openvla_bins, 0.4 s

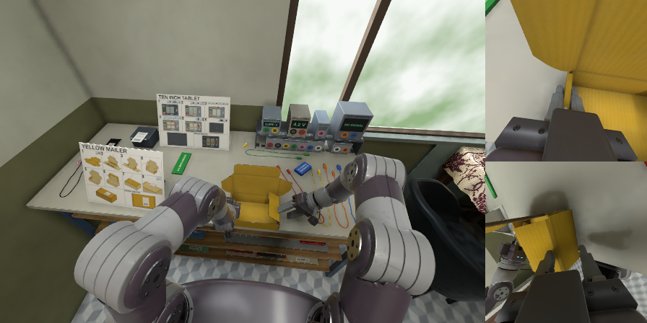R 175 210 810, -66 46 59, 74 53 41, 49. L -54 186 882, 4 -5 100, 99 13 -3, 15. Base. Camera 795, 0 -69 -72

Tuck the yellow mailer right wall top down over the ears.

107 122 126 127 137 118 135 128 128 128 128 128 128 27 128 128 128
